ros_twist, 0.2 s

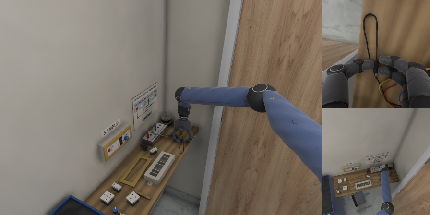R 1003 -212 855, 0 0 -100, 61 79 0, 10, tips 0 -17 159, 15 16 160, -15 16 160. Base. Camera 55 254 1663, 84 -28 -47, -32 -95 1

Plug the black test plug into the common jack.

twist: {linear: {x: 0.000, y: 0.000, z: 0.000}, angular: {x: 0.00, y: 0.00, z: 0.00}}
gripper: {position: 0.003}
thumb: {thumb_x: 0.000, thumb_y: 0.013, thumb_z: -0.002}
index: {index_x: 0.000, index_y: -0.013, index_z: 0.003}
middle: {middle_x: 0.000, middle_y: -0.016, middle_z: -0.001}
cmd_vel: {linear: {x: 0.000, y: 0.000}, angular: {z: 0.00}}
